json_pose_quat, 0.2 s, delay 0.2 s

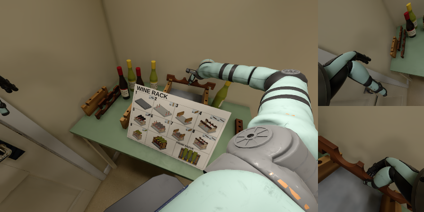R 511 -554 138, 22 19 -96, 64 -77 -1, 9, tips 13 28 105, 20 49 105, 6 50 105. L 477 176 378, 0 0 -100, -100 0 0, 81, tips 13 10 103, 18 -89 104, 3 -90 105. Base. Head -32 46. Camera 84 -44 605, 56 -36 -74, -52 -85 2
{"right": {"position": [0.511, -0.554, 0.138], "rotation": [0.056, -0.930, -0.336, -0.136], "gripper": 0.009, "thumb": [0.013, 0.028, 0.105], "index": [0.020, 0.049, 0.105], "middle": [0.006, 0.050, 0.105]}, "left": {"position": [0.477, 0.176, 0.378], "rotation": [0.001, 0.707, -0.707, -0.002], "gripper": 0.081, "thumb": [0.013, 0.010, 0.103], "index": [0.018, -0.089, 0.104], "middle": [0.003, -0.090, 0.105]}, "base": [0.000, 0.000, 0.000], "head": [-0.551, 0.800]}

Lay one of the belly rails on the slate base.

{"right": {"position": [0.522, -0.563, 0.131], "rotation": [0.051, -0.932, -0.332, -0.139], "gripper": 0.000, "thumb": [0.015, 0.045, 0.099], "index": [0.018, 0.040, 0.102], "middle": [0.005, 0.043, 0.102]}, "left": {"position": [0.477, 0.176, 0.379]}}
